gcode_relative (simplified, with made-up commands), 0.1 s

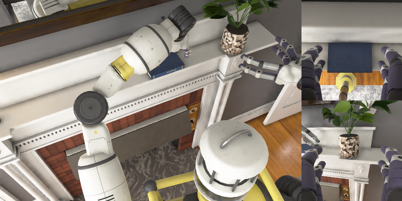R 635 -478 1390, 95 31 -9, 31 -95 0, 202, tips 29 -117 235, 29 117 235, -29 117 235, -29 -117 235. L 759 -13 1375, 42 7 -90, 16 -99 0, 202, tips 29 117 235, 29 -117 235, -29 -117 235, -29 117 235. Camera -189 274 2287, 60 -13 -79, -24 -97 -2

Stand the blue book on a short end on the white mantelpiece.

T1 G91 G1 X-0.1 Y0.0 Z0.0
